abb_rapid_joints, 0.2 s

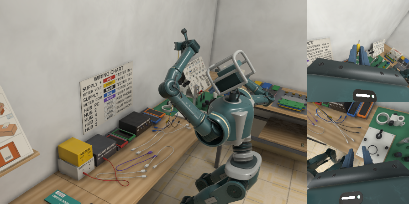R joints 116 120 -82 130 -64 82 -20, 292 -390 259, 54 39 -74, 59 -81 -1, 26. L joints 133 20 -68 90 -100 65 49, 423 -69 636, 75 -63 -22, -65 -76 0, 10. Torso joints 297. Base. Camera -373 1526 1087, 46 -78 -43, -85 -53 4
T_ROB_R: MoveAbsJ [116.1,119.5,-82.5,130.1,-64.0,82.2,-19.7], vmax, fine, tool0;
T_ROB_R: g_MoveTo 26.0;
T_ROB_L: MoveAbsJ [133.3,20.0,-68.2,89.9,-99.8,64.8,48.6], vmax, fine, tool0;
T_ROB_L: g_MoveTo 9.6;
Set_torso [296.9];
Set_base [0.0,0.0,0.0];

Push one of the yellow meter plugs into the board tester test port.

T_ROB_L: MoveAbsJ [134.3,18.5,-67.6,86.7,-98.9,65.3,46.7], vmax, fine, tool0;
T_ROB_L: g_MoveTo 0.0;
